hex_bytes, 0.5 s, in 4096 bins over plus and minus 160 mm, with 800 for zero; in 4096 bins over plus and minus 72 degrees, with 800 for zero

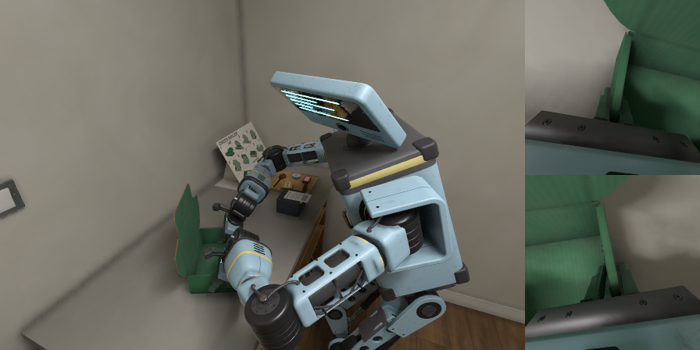R -186 730 914, -53 84 14, -4 -19 98, 25. L -178 727 665, -54 84 -2, -3 0 100, 9. Base. Camera 754, -1 44 90, 100 2 0

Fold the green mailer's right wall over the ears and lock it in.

7FE8048087FB7FA803C65800800800800800800FFF800800800
